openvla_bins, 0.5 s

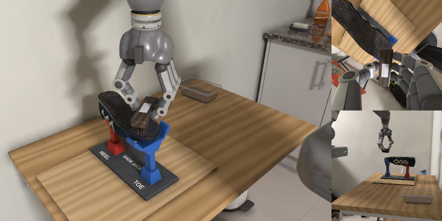R -40 -15 670, 0 86 50, 98 10 -17, 28, tips 0 -30 175, 30 22 178, 0 21 178, -30 21 178. Base. Camera 588, -1 -87 -49

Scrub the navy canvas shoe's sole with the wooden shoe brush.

154 158 148 149 136 152 22 128 128 128 128 128 128 128 128 128 128 128 128 128 128 128
